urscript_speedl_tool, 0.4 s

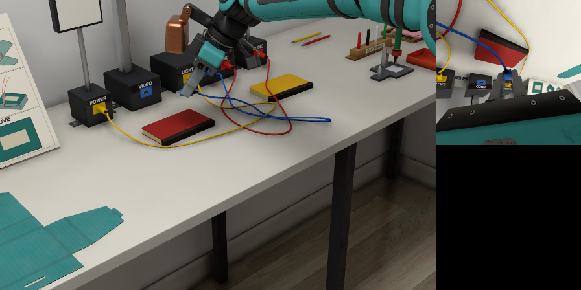R -80 495 1156, -54 84 5, -11 -1 -99, 17. Camera 600, -2 48 88, 100 3 0

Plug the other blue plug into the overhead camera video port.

speedl(in_tool([-0.019, -0.042, 0.044, 0.40, -0.04, 0.58]), a=5)
rq_move(234)
